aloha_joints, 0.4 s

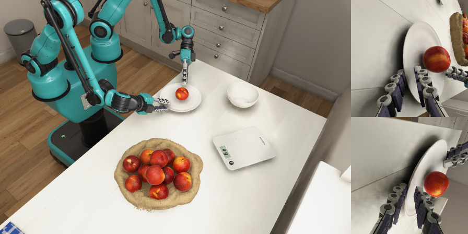R joints -8 40 165 53 69 10, 504 82 24, 25 79 -56, 9 56 83, 19. L joints 38 39 162 54 93 -10, 482 265 25, 45 -67 -59, 21 -56 80, 19. Torso joints 25. Camera 1052 -632 945, -38 55 -74, 80 60 3
[0.655, 0.678, 2.826, 0.943, 1.623, -0.174, 0.16, -0.140, 0.695, 2.877, 0.932, 1.204, 0.174, 0.17, 0.025]

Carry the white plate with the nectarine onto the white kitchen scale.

[0.654, 0.678, 2.830, 0.943, 1.623, -0.173, 0.00, -0.143, 0.696, 2.877, 0.931, 1.202, 0.176, 0.00, 0.025]
